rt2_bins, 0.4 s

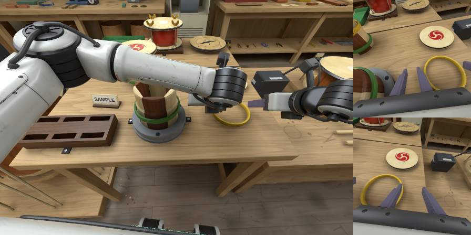R 547 -273 50, 70 5 -71, 7 -100 0, 68. L 533 -55 50, 65 4 -76, 7 -100 1, 32. Base. Head 6 49. Camera 147 7 403, 65 6 -76, 10 -100 0

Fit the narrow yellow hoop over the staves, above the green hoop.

0 130 109 116 128 139 128 119 129 126 115 128 128 128 191 128 128 128 128 128
